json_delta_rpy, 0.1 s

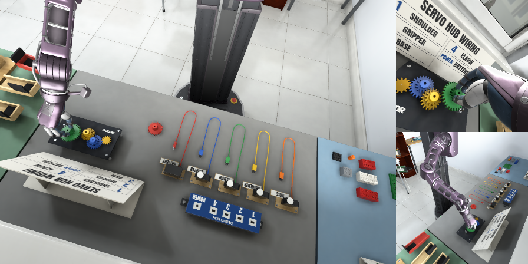R 467 -531 99, 0 0 -100, 90 -43 0, 12, tips 13 26 105, 20 50 105, 6 51 105, -8 35 51, -18 33 46. Base. Camera 738 -174 705, -42 8 -90, 0 100 9

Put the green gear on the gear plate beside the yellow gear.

{"arm": {"position": {"x": -0.2, "y": -0.1, "z": -1.3}, "grip": 0.00}}
